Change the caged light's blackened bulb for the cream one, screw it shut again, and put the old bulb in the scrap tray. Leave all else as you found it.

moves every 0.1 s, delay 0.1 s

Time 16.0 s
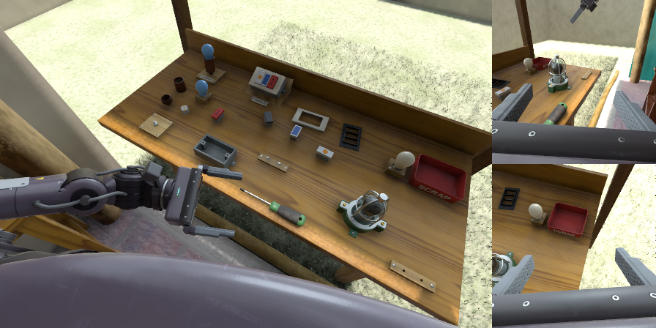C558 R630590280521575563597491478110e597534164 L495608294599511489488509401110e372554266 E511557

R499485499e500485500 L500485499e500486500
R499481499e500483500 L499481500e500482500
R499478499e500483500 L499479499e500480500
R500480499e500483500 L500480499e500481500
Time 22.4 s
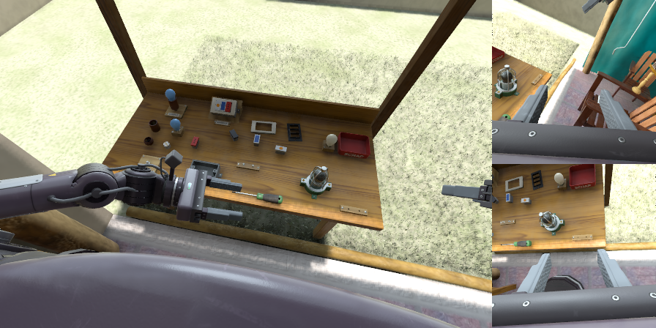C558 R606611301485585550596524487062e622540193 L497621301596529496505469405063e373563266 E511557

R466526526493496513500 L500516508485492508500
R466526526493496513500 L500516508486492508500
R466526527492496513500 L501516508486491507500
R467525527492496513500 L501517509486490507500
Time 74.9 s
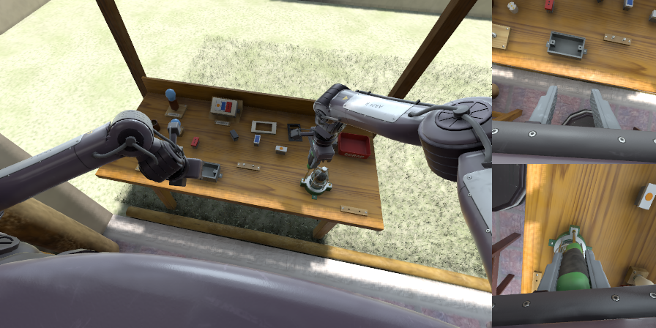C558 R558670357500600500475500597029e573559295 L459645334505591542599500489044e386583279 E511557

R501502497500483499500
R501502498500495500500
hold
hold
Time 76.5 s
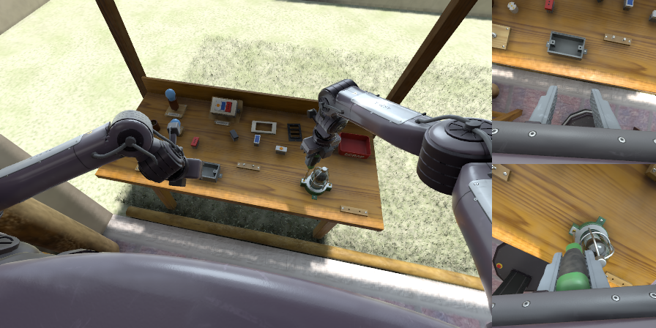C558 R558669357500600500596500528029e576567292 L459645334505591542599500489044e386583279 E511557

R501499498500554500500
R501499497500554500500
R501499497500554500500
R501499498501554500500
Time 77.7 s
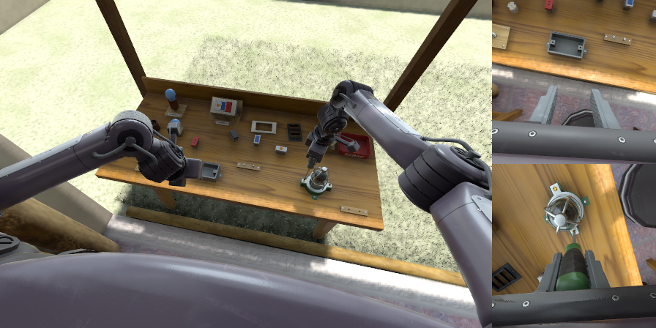C558 R558669357500600500433500426029e575579288 L459645334505591542599500489044e386583279 E511557

R500500497501554500500
R500500497501551500500
R501502498500532500500
R501504498500507500500
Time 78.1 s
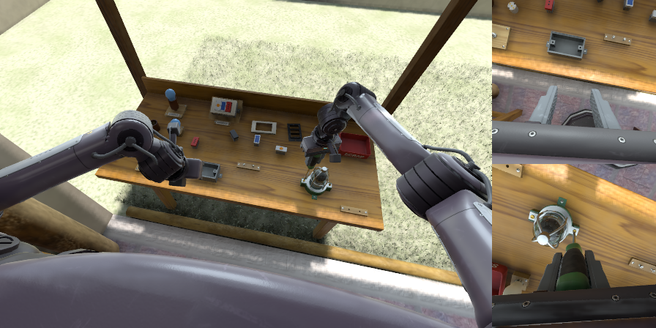C558 R558670357500600500401500485029e575581287 L459644334505591542599500489044e386583279 E511557

R501503498500478500500
R502502498500456500500
R501502498500447500500
R501502498500445500500
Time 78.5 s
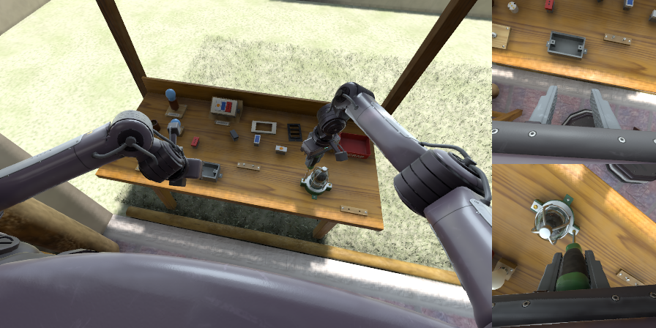C558 R558670357500600500416500446029e575580288 L459645334505591542599500489044e386583279 E511557

R501502498500444500500
R501502498500444500500
R501502498500444500500
R501502498500444500500
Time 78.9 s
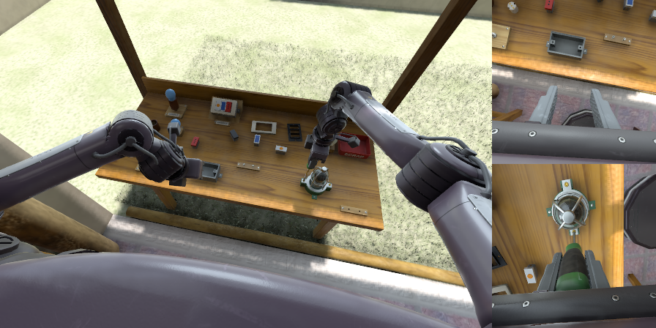C558 R558670358500600500484500401029e574578290 L459645334505591542599500489044e386583279 E511557

R501502498500445500500
R501502498500444500500
R501502497500444500500e498491503
R501502497501444500500
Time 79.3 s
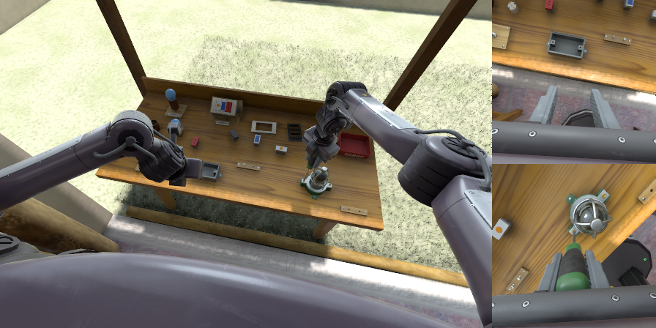C558 R558670358500600499562499421029e574575291 L459645334505591542599500489044e386583279 E511557

R501502497500444500500
R501502498500445500500
R501502498500445500500
R501502497500444500500
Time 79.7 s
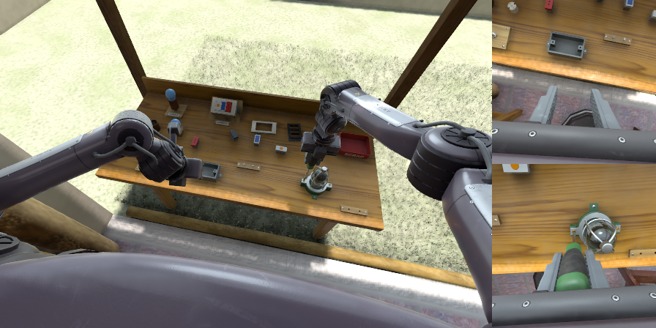C558 R558670358500600500600500502029e575570292 L459644334505591542599500489044e386583279 E511557

R501502497500444500500
R501502497500444500500
R501502497500444500500
R501502497500444500500
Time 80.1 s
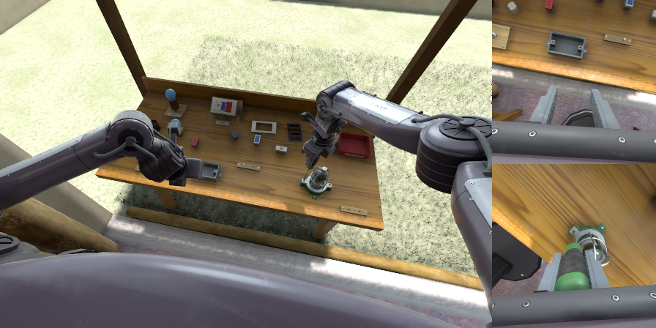C558 R558670357500600500573500569029e575566293 L459644334505591542599500489044e386583279 E511557

R501502498500444500500
R501502498500444500500
R501502498500444500500
R501502497500448500500
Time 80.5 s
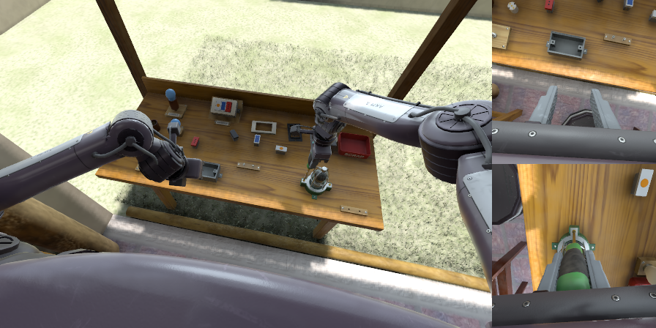C558 R558670357500600500498500600029e574561295 L459644334505591542599500489044e386583279 E511557

R501502497500467500500
hold
hold
hold
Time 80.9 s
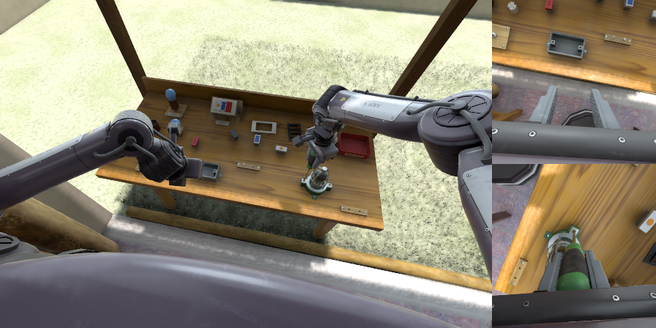C558 R558670357500600500461501592029e573558295 L459644334505591542599500489044e386583279 E511557

R502499497
R502496498500503501500
R501496498500522501500
R500497498500543500500
R501498497500552499500
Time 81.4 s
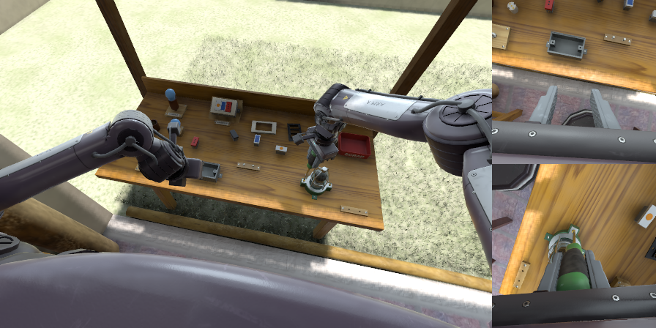C558 R557669357500600500474500597029e574558294 L459644334505591542599500489044e386583279 E511557

R501499497500554500500
R501499498501554500500
R501500498500554500500
R502499498500555500500
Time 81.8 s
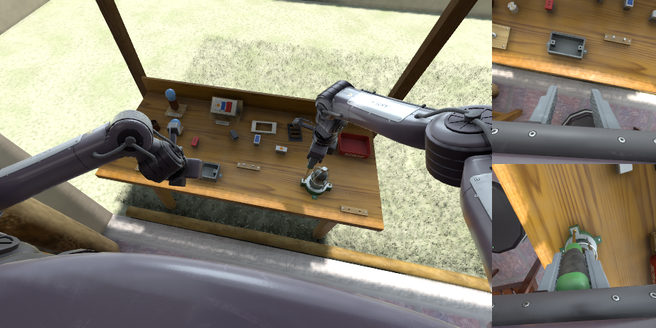C558 R557669357500600500561500579029e576564293 L459644334505591542599500489044e386583279 E511557

R501499498500554500500
R501499498500554500500
R500499498500554500500
R501499498500554500500
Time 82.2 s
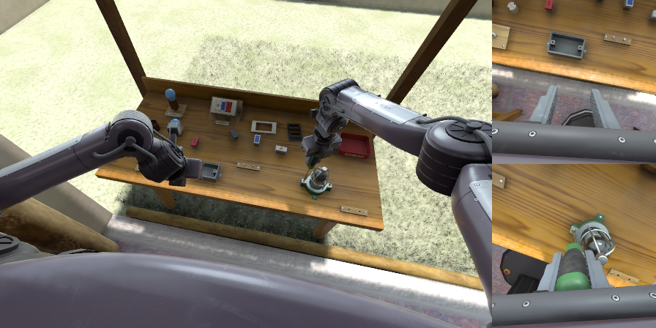C558 R558669357500600500598500518029e576568292 L459644334505591542599500489044e386583279 E511557

R501499498500554500500
R501499498501554500500
R500499497501554500500
R501499497500554500500
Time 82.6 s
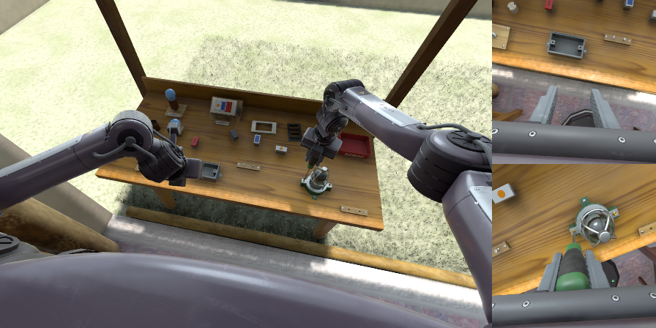C558 R558669357500600500580500439029e576572290 L459644334505591542599500489044e386583279 E511557

R501499498500554500500
R501499497500554500500
R500499497500554500500
R501499497500554500500
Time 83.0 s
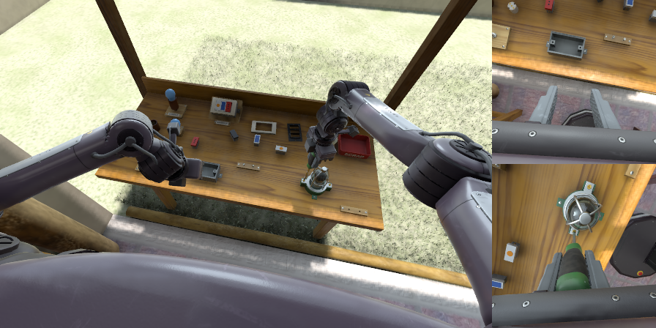C558 R558669357500600500509500400029e576576289 L459644334505591542599500489044e386583279 E511557

R501499497500554500500
R501499497500554500500
R500499497501554500500
R500499498501555500500
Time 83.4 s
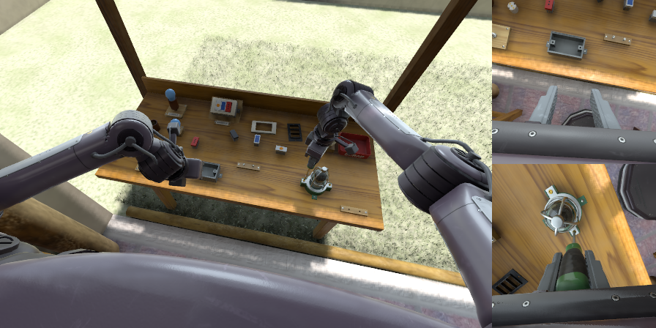C558 R558669357500600500433500426029e575579288 L459644334505591542599500489044e386583279 E511557

R500500498500551501500
R500502497500531501500
R501504497500507500500
R501503498500478500500
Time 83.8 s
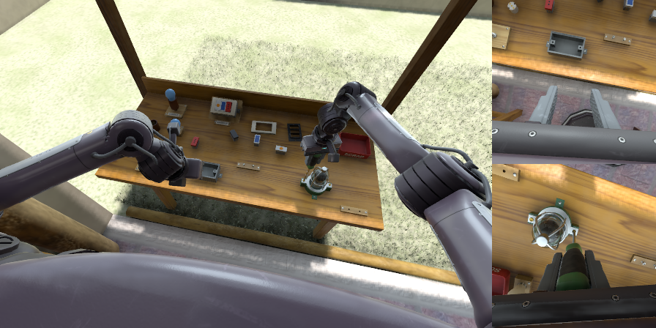C558 R558669357500600500401500486029e575581287 L459644334505591542599500489044e386583279 E511557

R501503498500456500500
R501503498500447500500
R501502498500445500500
R501502498500444500500e497491505
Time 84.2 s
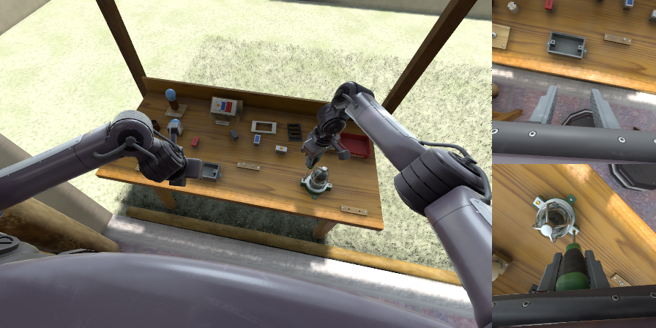C558 R558670357500600500429500430029e575579289 L459645334505591542599500489044e386583279 E511557

R501502498500445500500
R501502498500445500500
R501502498500444500500
R501502498500444501500
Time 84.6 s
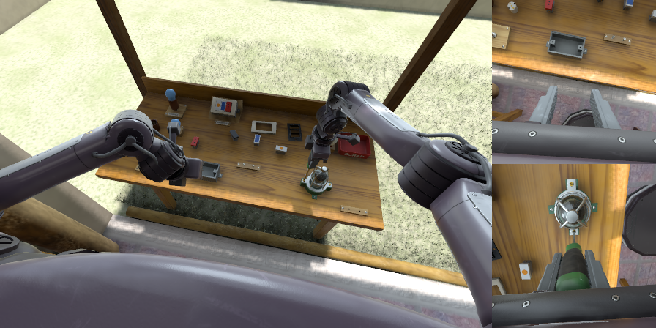C558 R558670358500600500494500400029e575576290 L459644334505591542599500489044e386583279 E511557

R501502498500445500500
R500502498501445500500
R501502497501444500500
R501502498500444501500
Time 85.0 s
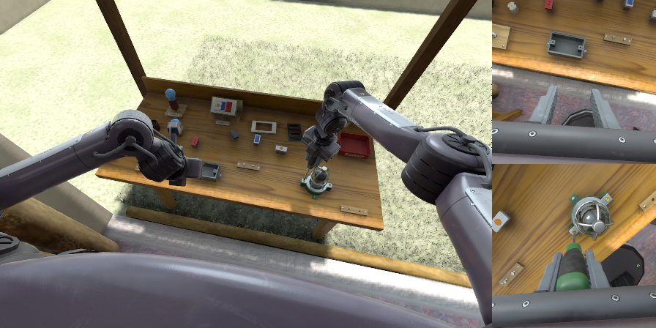C558 R558670357501600500570499428029e575573291 L459644334505591542599500489044e386583279 E511557

R501502498500445500500
R500502498500445500500
R501502497500445500500
R501502497500444500500
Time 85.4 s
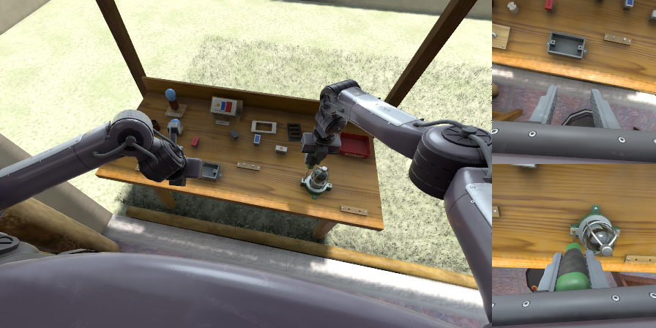C558 R558670358500600500600500503029e575569292 L459644334505591542599500489044e386583279 E511557

R501502497500444500500
R501502497500445500500
R501502497500445500500
R501502498500444500500e492488505
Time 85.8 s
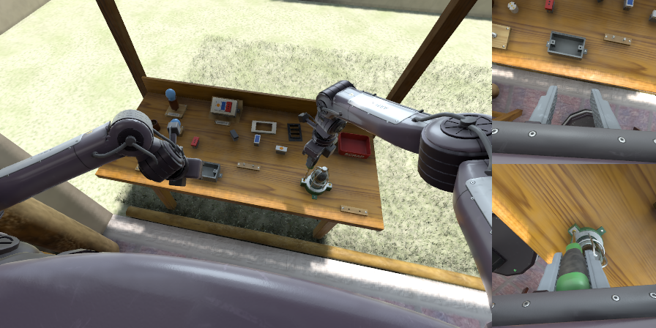C558 R558670357500600500565500576029e575565293 L459644334505591542599500489044e386583279 E511557

R501502498500444500500
R501502498500444500500
R501502498500448500500
R501502497500468500500
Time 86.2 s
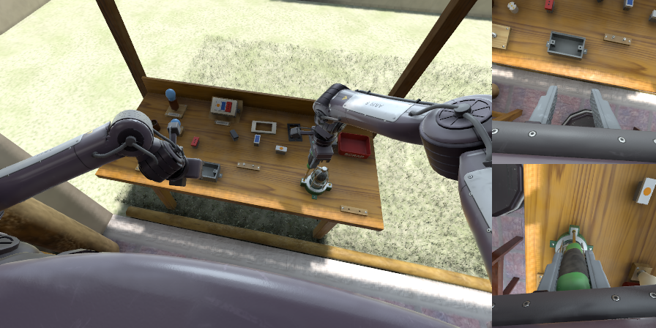C558 R558670357500600500488500599029e573559295 L459644334505591542599500489044e386583279 E511557

R501502497500488500500
hold
hold
R501499497
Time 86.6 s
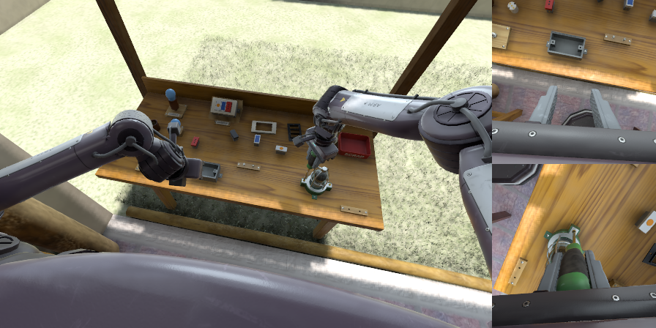C558 R558670357500600500460500592029e572557295 L459644334505591542599500489044e386583279 E511557

R501496498500503500500
R501496498500523500500
R501497498500544500500
R501499497500552500500
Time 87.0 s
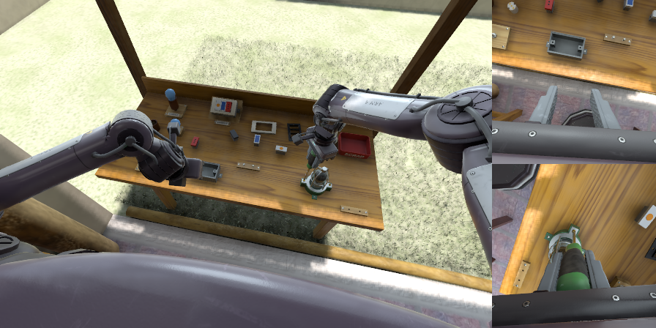C558 R557669357500600500475500597029e573557295 L459644334505591542599500489044e386583279 E511557

R502498498501553500500
R501499498501554500500
R501499499500555500500
R501499498500554500500
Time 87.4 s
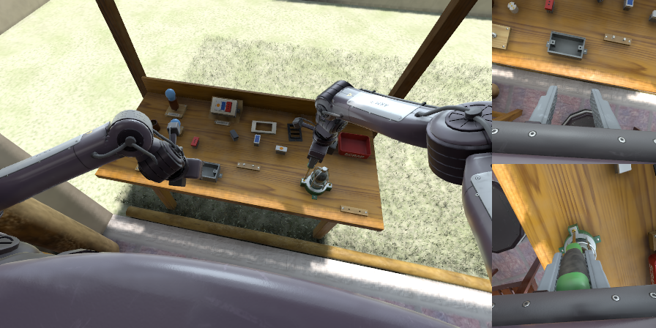C558 R558669357500600500553500585029e576562293 L459644334505591542599500489044e386583279 E511557

R500499498500554500500
R501499498500554500500
R501499498501554500500
R501499497501554500500
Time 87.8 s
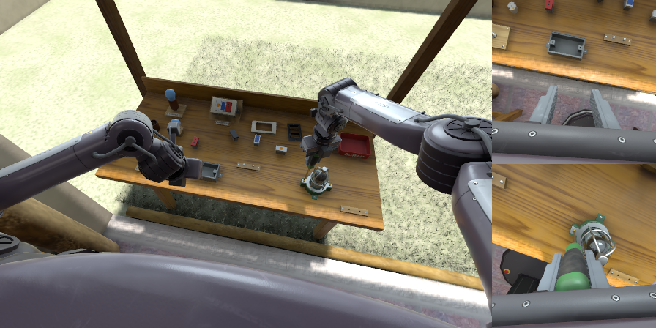C558 R557669357500600499598500518029e575567292 L459644334505591542599500489044e386583279 E511557

R501499497500554500500
R501499498500554500500
R500499498500554500500
R500499498500554500500
